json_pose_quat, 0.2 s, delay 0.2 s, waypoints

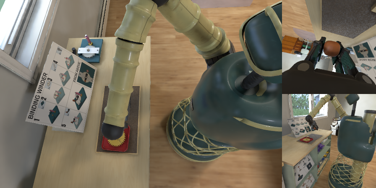R 544 -7 903, -3 -75 -66, 100 -6 1, 31. Base. Camera 395 270 1668, 8 -37 -93, -100 -2 -8
{"arm": {"position": [0.544, -0.007, 0.903], "rotation": [0.285, 0.664, 0.625, -0.294], "gripper": 0.031}, "base": [0.000, 0.000, 0.000]}

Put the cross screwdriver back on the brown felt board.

{"arm": {"position": [0.524, 0.017, 0.874], "rotation": [0.337, 0.637, 0.600, -0.349], "gripper": 0.023}}
